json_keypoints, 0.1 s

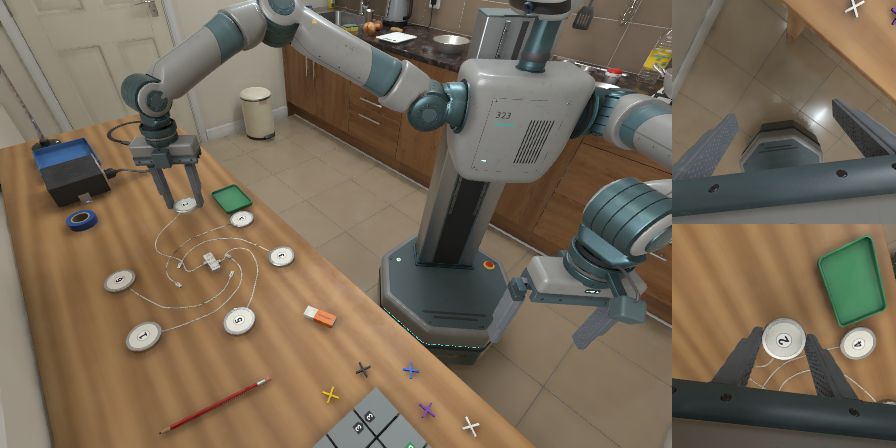R 353 -832 64, 0 0 -100, -18 98 0, 59. L 657 -107 72, 0 0 -100, 0 -100 0, 128. Camera 974 -422 574, -75 -5 -66, -8 100 1
{"right": {"points": [353.1, -832.2, 183.6, 360.1, -870.9, 63.6, 346.3, -793.5, 63.6]}, "left": {"points": [657.0, -107.1, 192.4, 656.8, -180.9, 72.3, 656.7, -32.9, 72.6]}}

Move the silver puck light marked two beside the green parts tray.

{"right": {"points": [377.9, -788.8, 209.2, 383.6, -822.3, 89.1, 371.5, -754.7, 89.3]}, "left": {"points": [656.9, -106.9, 192.3, 656.9, -180.8, 72.2, 656.8, -32.8, 72.3]}}
